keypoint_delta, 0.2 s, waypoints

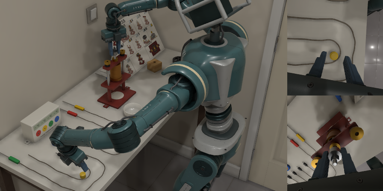R -141 903 1660, 0 100 0, 85 0 52, 27. L -249 1107 1105, 23 94 25, 75 0 -66, 40. Base. Camera 2021, 0 57 82, 100 0 0

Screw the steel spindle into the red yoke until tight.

R498501501504499523496499478 L500500500 B500500500
